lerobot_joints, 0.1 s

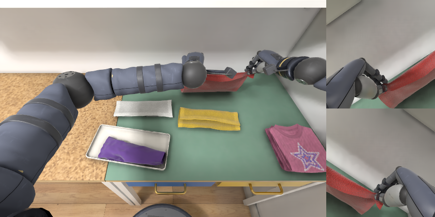R joints 96 62 -110 95 -135 20 -121, 668 -297 995, 38 19 -90, 90 16 41, 0, tips 14 39 125, 22 51 126, 4 52 126, -12 47 122, -28 49 109. L joints 75 9 -85 90 15 -76 87, 638 -86 994, 42 -13 -90, -91 1 -42, 0, tips 15 -39 125, 24 -52 126, 4 -52 127, -13 -47 122, -28 -49 109. Torso joints 697. Base. Head 5 52. Camera 125 6 1401, 61 5 -79, 9 -100 0
{"right_j1.pos": 95.6, "right_j2.pos": 62.3, "right_j3.pos": -110.0, "right_j4.pos": 95.3, "right_j5.pos": -134.9, "right_j6.pos": 19.7, "right_j7.pos": -120.7, "right_grip.pos": 0, "right_thumb_x.pos": 13.9, "right_thumb_y.pos": 39.3, "right_thumb_z.pos": 125.4, "right_index_x.pos": 22.2, "right_index_y.pos": 51.3, "right_index_z.pos": 126.0, "right_middle_x.pos": 3.8, "right_middle_y.pos": 51.9, "right_middle_z.pos": 126.1, "right_ring_x.pos": -12.2, "right_ring_y.pos": 47.2, "right_ring_z.pos": 121.6, "right_little_x.pos": -27.7, "right_little_y.pos": 49.0, "right_little_z.pos": 109.1, "left_j1.pos": 75.0, "left_j2.pos": 9.0, "left_j3.pos": -84.5, "left_j4.pos": 89.6, "left_j5.pos": 14.7, "left_j6.pos": -76.0, "left_j7.pos": 86.6, "left_grip.pos": 0, "left_thumb_x.pos": 15.3, "left_thumb_y.pos": -38.6, "left_thumb_z.pos": 125.3, "left_index_x.pos": 23.9, "left_index_y.pos": -52.3, "left_index_z.pos": 126.3, "left_middle_x.pos": 4.4, "left_middle_y.pos": -52.1, "left_middle_z.pos": 126.6, "left_ring_x.pos": -12.6, "left_ring_y.pos": -47.3, "left_ring_z.pos": 121.8, "left_little_x.pos": -27.7, "left_little_y.pos": -48.8, "left_little_z.pos": 109.1, "t1.pos": 696.9, "forward.pos": 0.0, "left.pos": 0.0, "turn_left.pos": 0.0, "pan.pos": 4.9, "tilt.pos": 51.9}

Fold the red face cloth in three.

{"right_j1.pos": 94.4, "right_j2.pos": 65.0, "right_j3.pos": -105.8, "right_j4.pos": 99.1, "right_j5.pos": -139.6, "right_j6.pos": 20.3, "right_j7.pos": -117.6, "right_grip.pos": 0, "right_thumb_x.pos": 17.1, "right_thumb_y.pos": 63.6, "right_thumb_z.pos": 115.7, "right_index_x.pos": 19.3, "right_index_y.pos": 38.9, "right_index_z.pos": 120.9, "right_middle_x.pos": 4.1, "right_middle_y.pos": 45.0, "right_middle_z.pos": 123.0, "right_ring_x.pos": -12.2, "right_ring_y.pos": 47.4, "right_ring_z.pos": 121.6, "right_little_x.pos": -27.7, "right_little_y.pos": 49.7, "right_little_z.pos": 109.1, "left_j1.pos": 76.2, "left_j2.pos": 10.7, "left_j3.pos": -83.8, "left_j4.pos": 93.3, "left_j5.pos": 13.2, "left_j6.pos": -77.3, "left_j7.pos": 86.5, "left_grip.pos": 0, "left_thumb_x.pos": 17.0, "left_thumb_y.pos": -63.0, "left_thumb_z.pos": 115.7, "left_index_x.pos": 20.1, "left_index_y.pos": -37.1, "left_index_z.pos": 120.1, "left_middle_x.pos": 4.9, "left_middle_y.pos": -43.8, "left_middle_z.pos": 122.7, "left_ring_x.pos": -12.6, "left_ring_y.pos": -47.9, "left_ring_z.pos": 121.8, "left_little_x.pos": -27.6, "left_little_y.pos": -49.2, "left_little_z.pos": 109.1, "t1.pos": 697.1, "forward.pos": 0.0, "left.pos": 0.0, "turn_left.pos": 0.0, "pan.pos": 4.9, "tilt.pos": 51.9}
